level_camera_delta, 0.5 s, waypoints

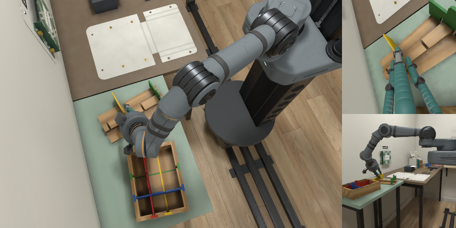R -185 956 393, -38 69 62, 85 0 52, 32. Base. Camera 1024, -1 93 37, 100 1 0

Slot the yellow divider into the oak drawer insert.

R499502501500500500468 B500500500
